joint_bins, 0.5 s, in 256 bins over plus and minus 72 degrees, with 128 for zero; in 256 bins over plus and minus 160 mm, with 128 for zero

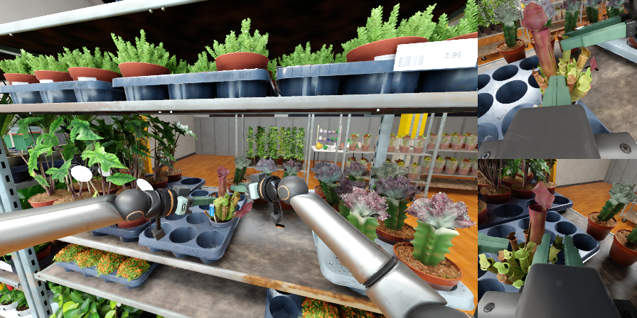R joints 84 -6 -53 50 63 -39 -4, 673 168 1279, 62 74 -27, 77 -64 1, 19. L joints 123 64 -119 104 74 -17 31, 609 232 1253, 85 -45 -29, -47 -88 0, 0. Torso joints 429. Camera 129 23 1502, 94 24 -22, 25 -97 0

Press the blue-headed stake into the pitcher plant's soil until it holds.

128 128 128 129 128 128 129 57 135 136 127 135 136 123 119 15 128
